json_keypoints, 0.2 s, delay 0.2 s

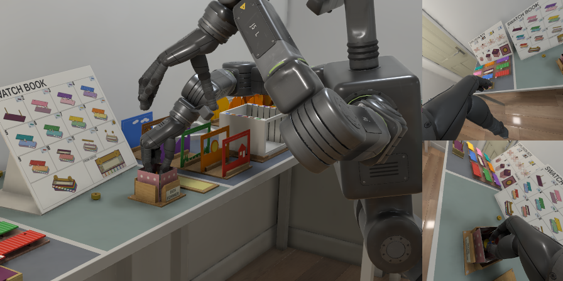R 502 -61 855, 2 0 -100, 92 40 2, 0, tips 14 39 125, 16 58 126, 7 44 65, -10 42 58, -22 41 53. L 409 294 1112, 0 0 -100, -100 0 0, 96, tips 15 12 123, 21 -106 124, 4 -106 125, -13 -107 122, -28 -104 102. Base. Camera 270 1505 1384, 7 -96 -27, -100 -7 2
{"right": {"points": [499.2, -60.9, 974.7, 492.6, -64.8, 854.6, 510.9, -56.8, 855.0], "thumb": [14.4, 38.5, 124.9], "index": [16.0, 57.7, 125.7], "middle": [6.6, 44.3, 65.2], "ring": [-10.4, 42.3, 58.1], "little": [-21.9, 41.4, 52.6]}, "left": {"points": [409.0, 294.3, 1232.0, 351.0, 294.2, 1112.0, 467.0, 294.3, 1112.0], "thumb": [15.1, 12.0, 123.1], "index": [21.1, -105.7, 124.2], "middle": [4.0, -106.2, 125.3], "ring": [-12.5, -106.9, 121.5], "little": [-28.1, -104.4, 102.2]}, "base": [0.0, 0.0, 0.000]}

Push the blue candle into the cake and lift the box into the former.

{"right": {"points": [499.5, -60.4, 976.2, 491.1, -65.1, 856.1, 512.5, -55.7, 856.5], "thumb": [14.8, 34.9, 124.8], "index": [15.7, 62.3, 125.5], "middle": [6.6, 44.3, 64.0], "ring": [-10.5, 42.4, 57.4], "little": [-21.4, 41.2, 53.1]}, "left": {"points": [409.9, 294.5, 1231.1, 351.5, 294.4, 1111.3, 467.5, 294.4, 1111.0]}, "base": [0.3, 0.2, 0.001]}
